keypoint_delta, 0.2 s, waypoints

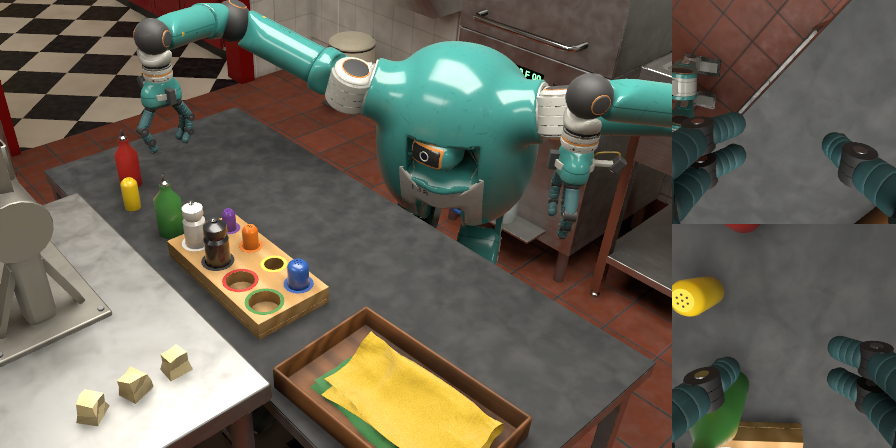R -363 752 1389, 0 100 0, 70 0 72, 56, tips 0 -37 145, 12 36 146, -12 36 146. L 401 717 1042, -1 100 -1, -16 -1 -99, 49, tips 0 34 145, 12 -33 146, -12 -33 146. Base. Camera 902, 0 57 82, 100 0 0

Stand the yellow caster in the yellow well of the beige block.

R466506494497500497503500503t500500500i500500500m500500500 L500500500499501495500501504t500499500i500501500m500500500 B500500500
